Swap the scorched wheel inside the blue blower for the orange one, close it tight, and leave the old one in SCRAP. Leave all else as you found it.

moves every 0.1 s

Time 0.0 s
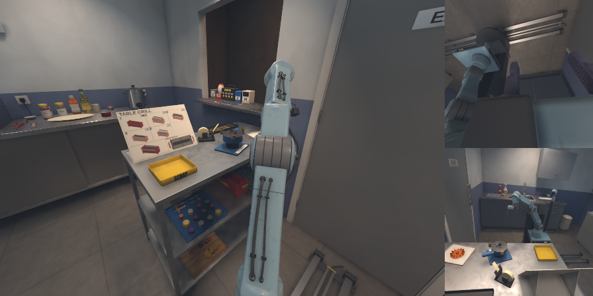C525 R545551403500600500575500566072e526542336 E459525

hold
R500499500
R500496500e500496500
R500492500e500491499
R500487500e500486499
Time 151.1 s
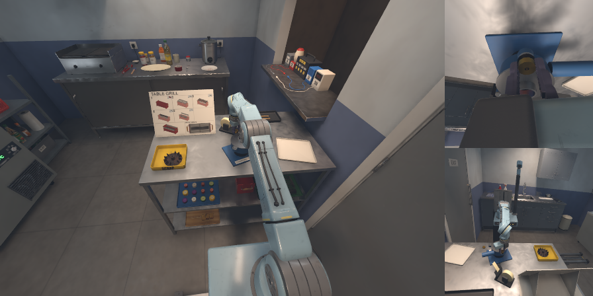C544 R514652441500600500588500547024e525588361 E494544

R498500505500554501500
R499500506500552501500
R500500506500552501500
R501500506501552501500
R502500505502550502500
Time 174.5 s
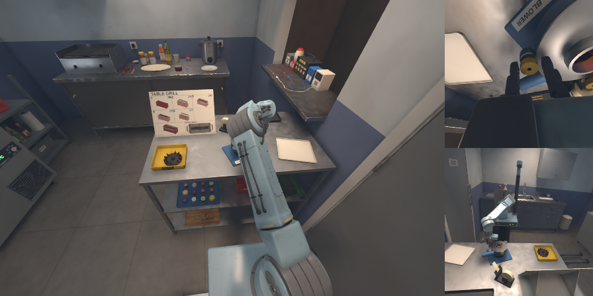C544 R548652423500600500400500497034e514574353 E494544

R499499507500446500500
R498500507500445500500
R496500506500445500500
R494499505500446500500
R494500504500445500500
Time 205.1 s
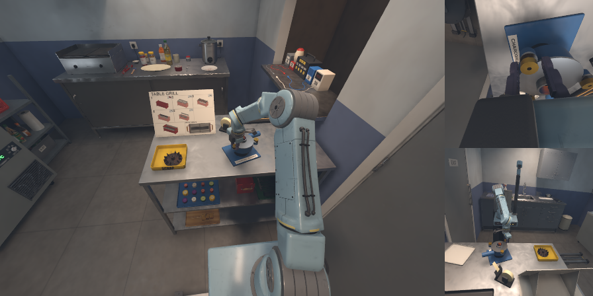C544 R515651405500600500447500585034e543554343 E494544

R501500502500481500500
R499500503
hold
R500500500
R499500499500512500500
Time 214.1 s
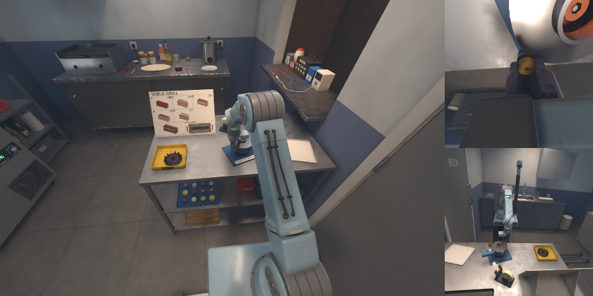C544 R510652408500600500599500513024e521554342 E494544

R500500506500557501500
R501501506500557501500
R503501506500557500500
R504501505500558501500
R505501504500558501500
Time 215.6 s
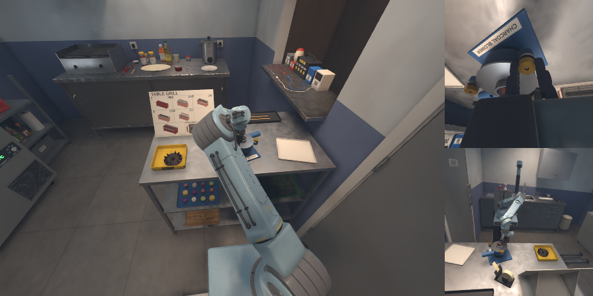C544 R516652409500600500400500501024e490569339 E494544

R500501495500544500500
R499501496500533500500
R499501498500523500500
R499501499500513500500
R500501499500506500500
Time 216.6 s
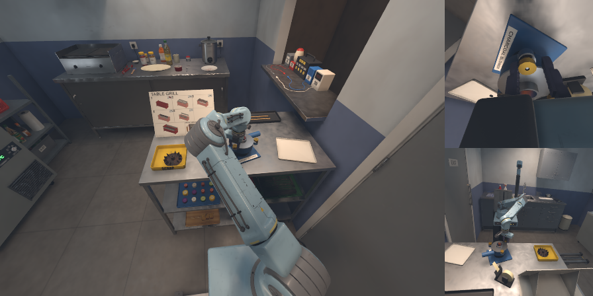C544 R516652407500600500411500546034e484574338 E494544

hold
R500497500500499500500
R501486499500493500500
R506474498500485500506
R521472494500476500500
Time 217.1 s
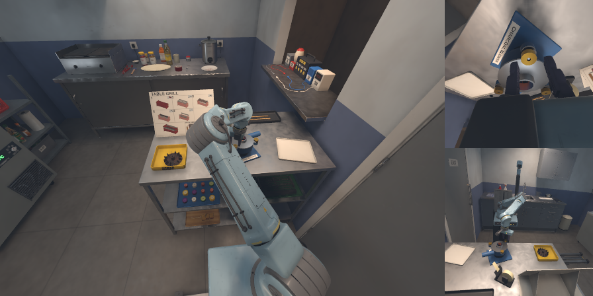C544 R518644407500600500405500532040e486569337 E494544

R535477490500468500509
R543480487500464500500
R545482486500465500508
R546484487500465500500
R545485487500465500508
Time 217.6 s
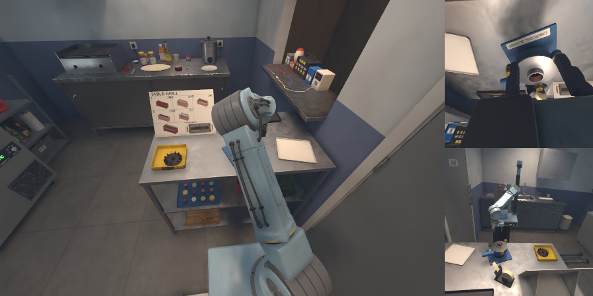C544 R542635400500600500406500466057e504552334 E494544

R546484487500465500500
R544484487500466499507
R544484487500465499500
R542485487499467500505
R536488490499473500500
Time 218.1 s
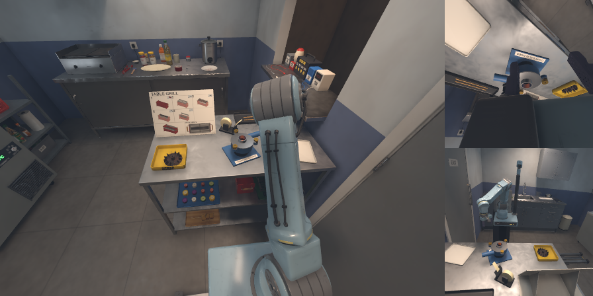C544 R566626392500600500445500417072e525541330 E494544

R524492493500481500500
R512495497500490500500
R504498499
hold
hold
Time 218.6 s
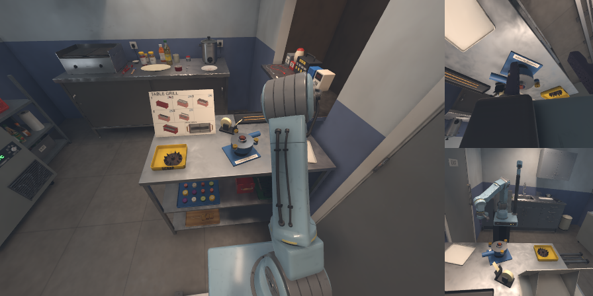C544 R570624391500600500456500410072e531539328 E494544

hold
hold
hold
hold
hold
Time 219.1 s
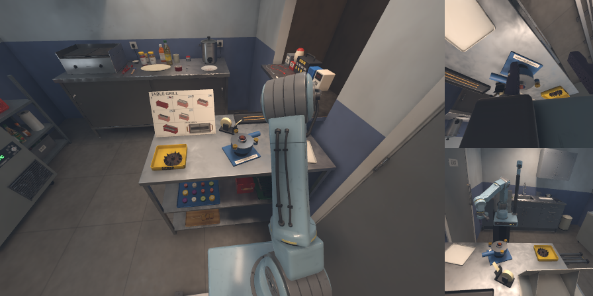C544 R570624391500600500456500410072e531539329 E494544

hold
hold
hold
hold
hold
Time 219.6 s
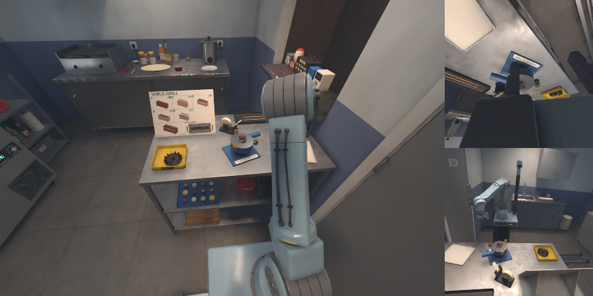C544 R570624391500600500456500410072e531539329 E494544

done
